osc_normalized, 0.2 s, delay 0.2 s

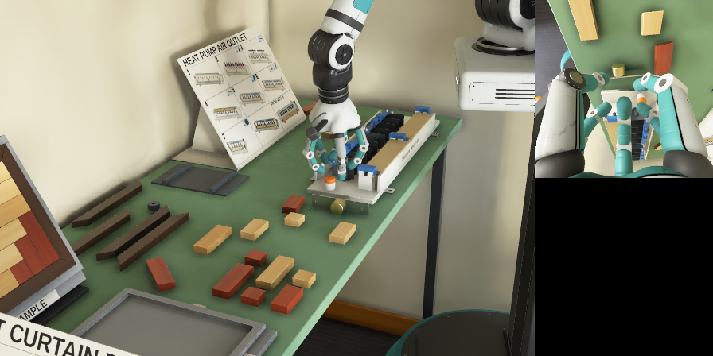R 403 242 110, -4 -15 -99, 29 -95 14, 48, tips 0 -47 147, 35 -12 146, 17 23 146, 12 -17 117, -27 -9 146. Base. Camera 259 1653 688, 19 -90 -40, -98 -19 -3

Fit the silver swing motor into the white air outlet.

[0.002, 0.011, -0.049, -0.001, -0.003, 0.007, 0.39, 0.000, 0.000, 0.000, 0.025, -0.004, -0.001, 0.000, 0.000, 0.000, 0.002, -0.003, -0.010, 0.000, 0.000, 0.000, 0.000, 0.000, 0.000]
